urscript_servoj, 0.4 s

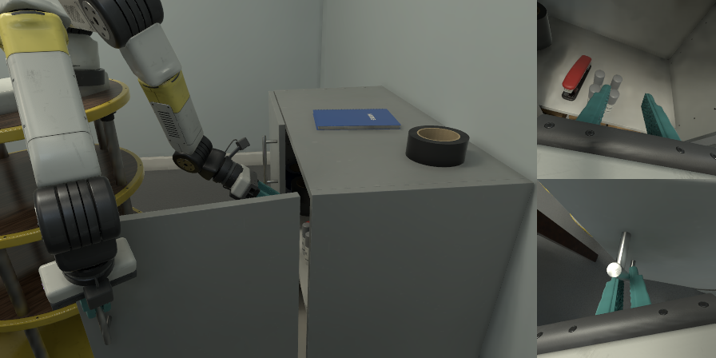R joints -16 79 -32 70 -148 -68 -5, 588 -111 672, -46 11 -88, 23 97 0, 12. L joints -13 86 -32 115 25 -56 -136, 589 368 637, 64 53 -57, 70 -70 13, 50. Camera 1101 -267 1114, -60 67 -44, 75 66 -2
servoj([-0.2789, 1.3819, -0.5571, 1.2148, -2.5783, -1.1899, -0.0813]) # right
rq_move(228) # right
servoj([-0.2219, 1.4948, -0.5569, 2.0039, 0.4402, -0.9831, -2.3687]) # left
rq_move(140) # left

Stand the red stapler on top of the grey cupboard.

servoj([-0.2859, 1.3773, -0.5589, 1.2166, -2.5751, -1.1863, -0.0722]) # right
rq_move(255) # right
servoj([-0.1047, 1.6081, -0.6161, 1.7821, 0.5059, -0.8915, -2.4339]) # left
rq_move(148) # left
